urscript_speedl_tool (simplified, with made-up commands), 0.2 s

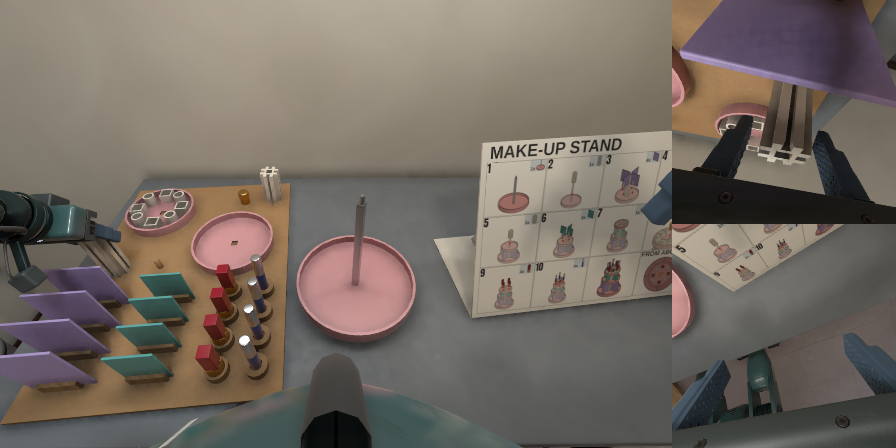R 351 178 191, 1 100 -1, 99 -1 -16, 110. L -434 396 365, -5 84 54, -100 0 -9, 59. Base. Camera 498, 0 70 71, 100 0 0

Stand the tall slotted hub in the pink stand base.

right: speedl(in_tool([0.000, 0.000, 0.000, 0.00, 0.00, 0.00]), a=5)
right: rq_move(0)
left: speedl(in_tool([0.000, 0.000, 0.000, 0.00, 0.00, 0.00]), a=5)
left: rq_move(211)
set_base([0.000, 0.000, 0.00])
